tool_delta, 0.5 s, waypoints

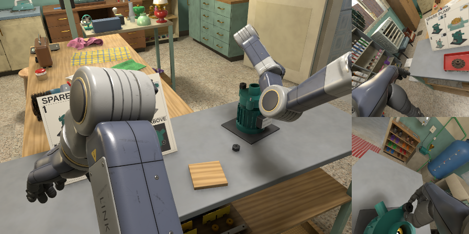R 340 486 964, 0 100 1, 100 0 5, 11, tips 14 29 124, 15 64 125, 7 45 63, -10 43 56, -22 42 51. L -163 338 307, 0 100 0, 89 0 -45, 96, tips 15 12 123, 21 -106 124, 4 -106 125, -13 -107 122, -28 -104 102. Base. Camera 667, -2 53 85, 100 4 0

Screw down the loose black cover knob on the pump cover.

R500500497501499424508t500495500i500505500m500500500r500500500l500500500 L500501500500500500500 B500500500
